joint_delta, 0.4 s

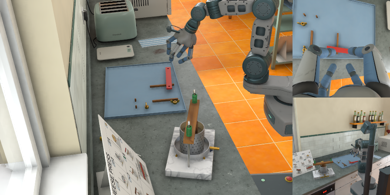R joints 15 11 -10 118 -6 46 105, 580 -189 1084, 43 -13 -90, -55 -82 -15, 48, tips 0 -34 156, 39 0 157, 0 33 156, -33 0 157. Torso joints 595. Base. Camera 664 1515 1927, 4 -85 -53, -100 -1 -6

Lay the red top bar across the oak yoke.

R559499793213483751556505t500498501i497500501m500503501r497500501 B500500500
